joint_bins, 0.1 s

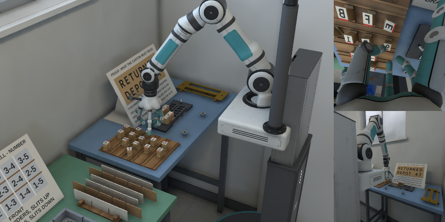R joints -15 31 114 6 35 145, 520 142 82, -2 6 -100, -71 -70 -3, 34, tips 0 -26 147, 113 -37 129, 14 20 146, -15 20 146, -113 -37 129. Torso joints 754. Base. Camera -392 1678 1220, 41 -76 -51, -88 -47 -1

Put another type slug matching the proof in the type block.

122 129 126 125 128 123 56 128 128 128 128 128 128 128 128 128 128 128 128 128 128 128 128 128 128 128
